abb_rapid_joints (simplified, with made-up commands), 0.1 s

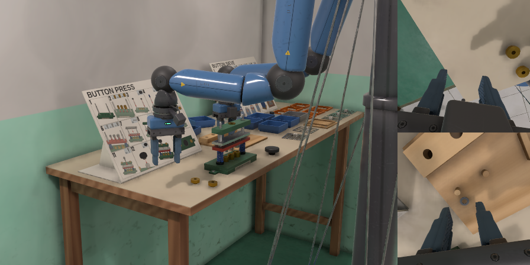R joints -8 9 75 0 -84 -146, 480 -155 47, -1 1 -100, -43 -90 0, 38. L joints 20 -4 99 0 -95 -58, 393 329 97, 0 0 -100, -62 -78 0, 52. Torso joints 829. Base. Camera -395 1359 502, 53 -81 -25, -83 -55 0
T_ROB_R: MoveAbsJ [-8.3,9.0,75.1,0.5,-84.4,-146.3], v10, fine, tool0;
T_ROB_R: g_MoveTo 37.7;
T_ROB_L: MoveAbsJ [19.7,-3.8,99.0,-0.2,-95.2,-58.2], v10, fine, tool0;
T_ROB_L: g_MoveTo 51.7;
Set_torso [828.7];
Set_base [0.0,0.0,0.0];

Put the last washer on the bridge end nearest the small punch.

T_ROB_R: MoveAbsJ [-8.0,9.8,72.8,-0.1,-82.7,-146.8], v100, fine, tool0;
Set_base [0.0,-0.1,0.0];
